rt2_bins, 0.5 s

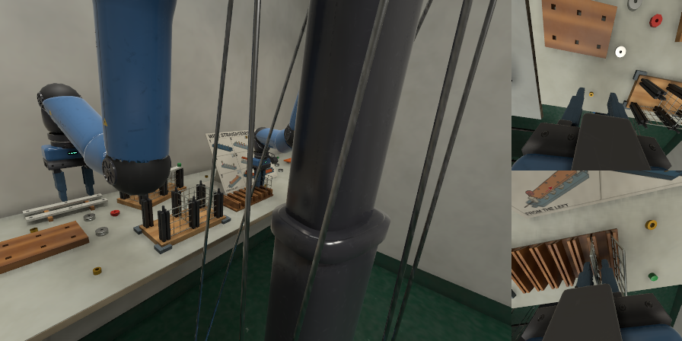R 508 -332 63, 0 0 -100, 26 -97 0, 19. L 390 331 182, 0 0 -100, 26 -97 0, 45. Base. Camera -306 280 439, 77 -56 -30, -57 -82 7

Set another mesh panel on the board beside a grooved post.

0 128 128 125 128 129 128 255 128 128 128 128 128 128 134 128 128 128
